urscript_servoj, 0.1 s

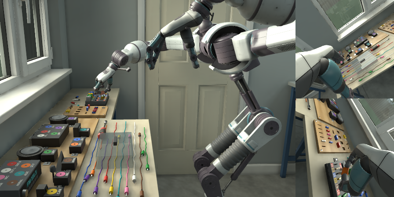R joints 118 63 -99 115 58 -45 14, 739 -241 73, 22 -19 -96, 70 71 2, 12, tips 24 35 133, 26 79 135, 9 56 79. L joints 102 131 -53 128 112 -63 3, 362 582 369, 0 0 -100, -100 0 0, 119, tips 22 14 152, 30 -130 154, 6 -130 154. Torso joints 387. Base. Camera 445 1503 487, 0 -97 -25, -100 0 0
servoj([2.0532, 1.0950, -1.7244, 2.0019, 1.0196, -0.7862, 0.2438]) # right
rq_move(229) # right
set_thumb([0.024, 0.035, 0.133]) # right
set_index([0.026, 0.079, 0.135]) # right
set_middle([0.009, 0.056, 0.079]) # right
servoj([1.7775, 2.2854, -0.9240, 2.2267, 1.9590, -1.0943, 0.0482]) # left
rq_move(0) # left
set_thumb([0.022, 0.014, 0.152]) # left
set_index([0.030, -0.130, 0.154]) # left
set_middle([0.006, -0.130, 0.154]) # left
set_torso([0.387])
set_base([0.000, 0.000, 0.0000])

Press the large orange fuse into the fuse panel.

servoj([2.0866, 1.1106, -1.7708, 1.9848, 1.0768, -0.6780, -0.0622]) # right
rq_move(255) # right
set_thumb([0.025, 0.044, 0.130]) # right
set_index([0.027, 0.070, 0.131]) # right
set_base([0.000, 0.000, 0.0001])
